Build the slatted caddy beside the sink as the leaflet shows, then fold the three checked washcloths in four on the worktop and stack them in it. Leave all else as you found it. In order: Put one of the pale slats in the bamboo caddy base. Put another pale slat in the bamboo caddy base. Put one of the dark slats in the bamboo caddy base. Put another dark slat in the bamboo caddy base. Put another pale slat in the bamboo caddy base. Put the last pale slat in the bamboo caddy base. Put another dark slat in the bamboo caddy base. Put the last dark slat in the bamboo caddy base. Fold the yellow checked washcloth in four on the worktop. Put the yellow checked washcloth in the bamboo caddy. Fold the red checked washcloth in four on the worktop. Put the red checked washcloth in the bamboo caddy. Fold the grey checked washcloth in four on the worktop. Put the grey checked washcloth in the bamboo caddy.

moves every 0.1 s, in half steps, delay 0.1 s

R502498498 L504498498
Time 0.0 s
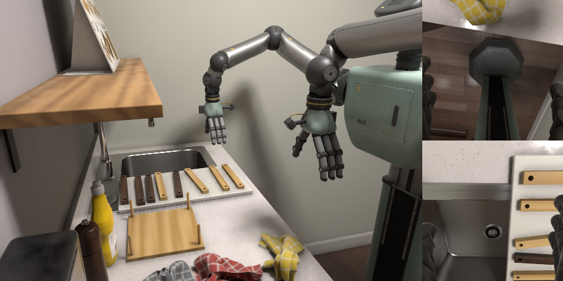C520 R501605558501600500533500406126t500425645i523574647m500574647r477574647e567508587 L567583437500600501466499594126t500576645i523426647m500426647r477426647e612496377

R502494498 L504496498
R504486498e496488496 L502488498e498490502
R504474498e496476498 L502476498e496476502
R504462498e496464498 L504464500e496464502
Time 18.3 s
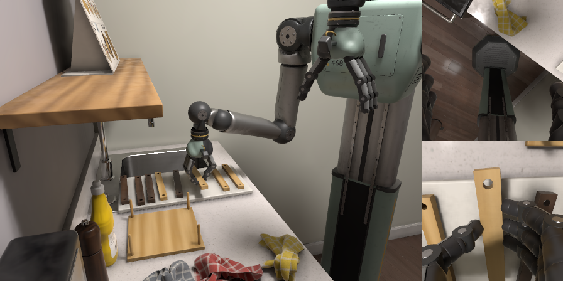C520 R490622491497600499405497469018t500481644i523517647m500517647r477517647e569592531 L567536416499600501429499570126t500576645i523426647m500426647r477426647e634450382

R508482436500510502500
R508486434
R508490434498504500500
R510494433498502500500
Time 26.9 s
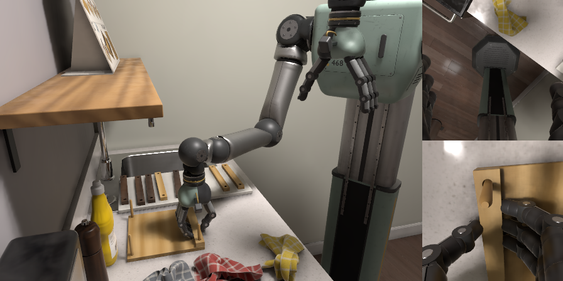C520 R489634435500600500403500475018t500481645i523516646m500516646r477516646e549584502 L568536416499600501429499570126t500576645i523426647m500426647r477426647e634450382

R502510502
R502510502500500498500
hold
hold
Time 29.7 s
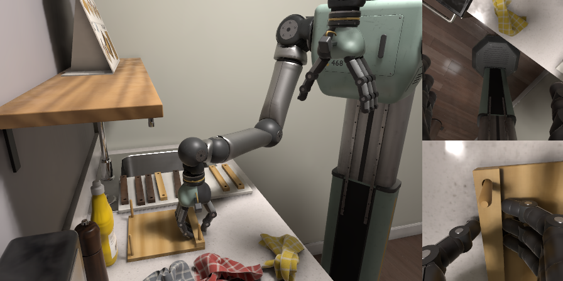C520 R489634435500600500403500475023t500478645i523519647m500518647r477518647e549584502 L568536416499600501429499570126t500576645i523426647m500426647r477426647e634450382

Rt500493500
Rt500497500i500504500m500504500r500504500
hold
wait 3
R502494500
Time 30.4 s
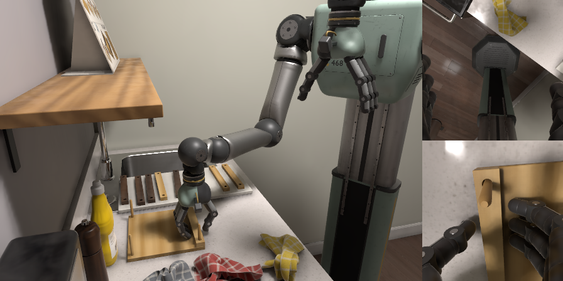C520 R489634435500600500403500475036t500472645i523526647m500526647r477526647e549584502 L568536416499600501429499570126t500576645i523426647m500426647r477426647e634450382

R502488500
R502482502
R502476504
R505472507
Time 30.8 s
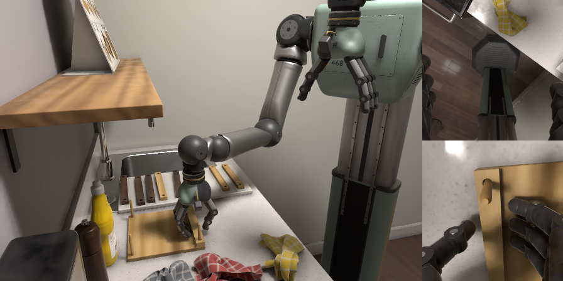C520 R489632435500600500403500475036t500472645i523526647m500526647r477526647e549584502 L568536416499600501429499570126t500576645i523426647m500426647r477426647e634450382

R509472513
R516478525
R523482536500500502500
R530490547
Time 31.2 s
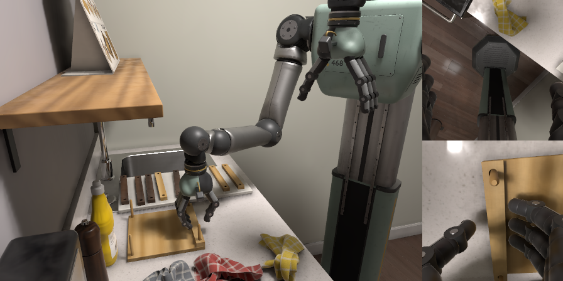C520 R491626438500600500403500475036t500472645i523526647m500526647r477526647e550585504 L568537416499600501429499570126t500576645i523426647m500426647r477426647e634450382

R535494553500500502500
R537496558
R535496557500500502500
R535496557
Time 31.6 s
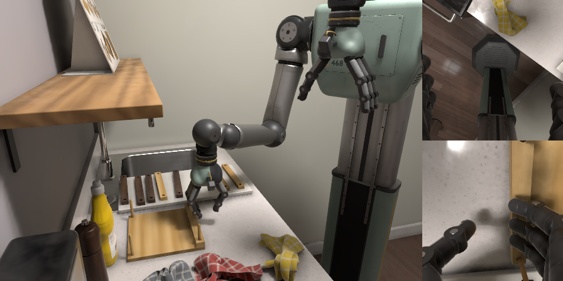C520 R498625449498600499403498475036t500472645i523526647m500526647r477526647e556589515 L568536416499600501429499570126t500576645i523426647m500426647r477426647e634450382

R535496557
R533498557500500500500
R531500559
R529500559
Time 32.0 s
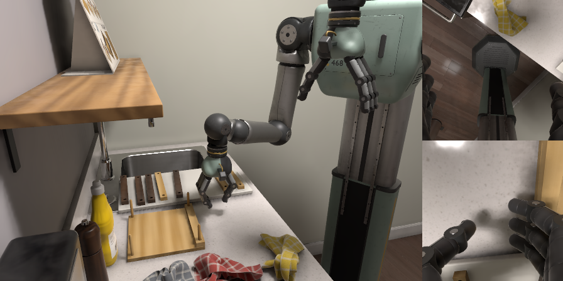C520 R505624461497600499403497475036t500472645i523526647m500526647r477526647e564591526 L568536416499600501429499570126t500576645i523426647m500426647r477426647e634450382

R525502560
R523504562
R522504564500498500500
R522504564
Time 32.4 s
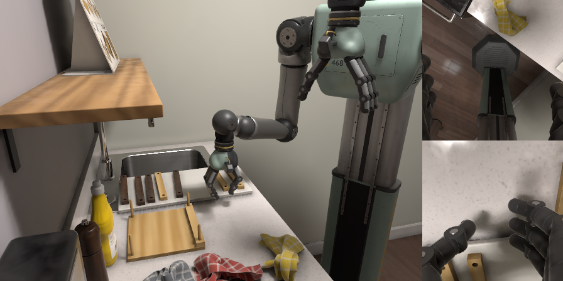C520 R510625474498600499403497475036t500472645i523526647m500526647r477526647e573591536 L568536416499600501429499570126t500576645i523426647m500426647r477426647e634450382

R523504562502498498500
R523504562
R523504562
R521504562
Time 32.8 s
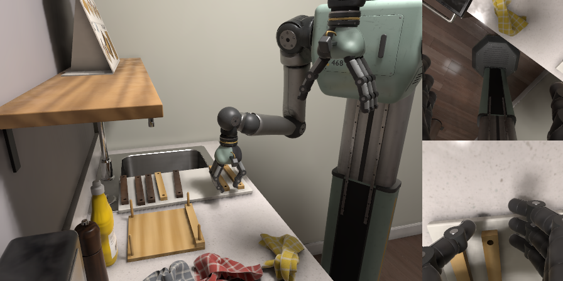C520 R515626489498600499404498474036t500472645i523526647m500526647r477526647e585589545 L568536416499600501429499570126t500576645i523426647m500426647r477426647e633450382

R521504562500498498500
R522504564
R523504562
R521502556
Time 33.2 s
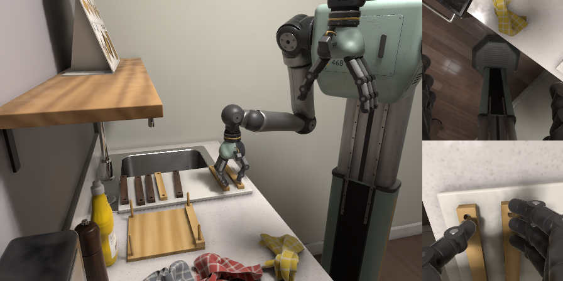C520 R519627501499600499404499473036t500472645i523526647m500526647r477526647e594587547 L568536416499600501429499570126t500576645i523426647m500426647r477426647e633450382

R516502548
R511502535
R508500523
R505500510
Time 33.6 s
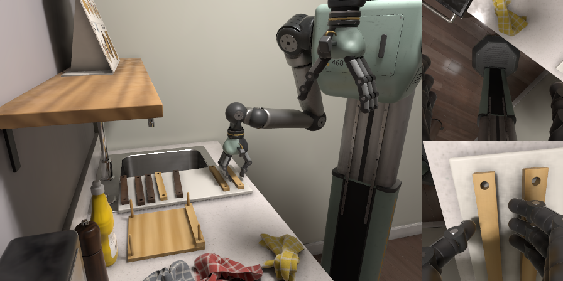C520 R522627511499600499404499473036t500472645i523526647m500526647r477526647e603585548 L568536416499600501429499570126t500576645i523426647m500426647r477426647e633450382

hold
hold
hold
R502502500
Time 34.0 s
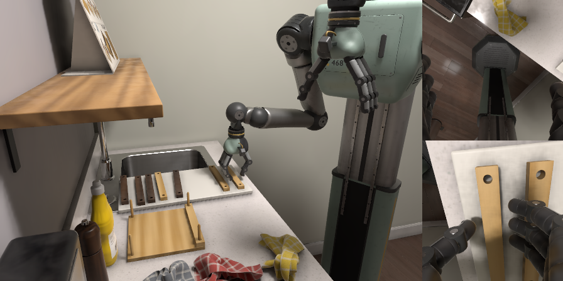C520 R522628512499600499404499473036t500472645i523526647m500526647r477526647e604584548 L567537416499600501429499570126t500576645i523426647m500426647r477426647e633450382

R502504500
R502508500500498500500
R502512500
R502514500502500498500
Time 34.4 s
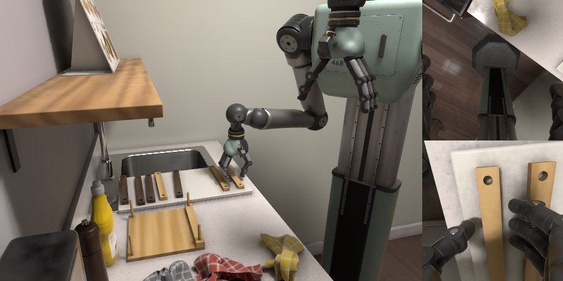C520 R522629512500600500404499472036t500472645i523526647m500526647r477526647e604584548 L568536416499600501429499570126t500576645i523426647m500426647r477426647e633450382

R502514502
R502510502
R504506500
hold
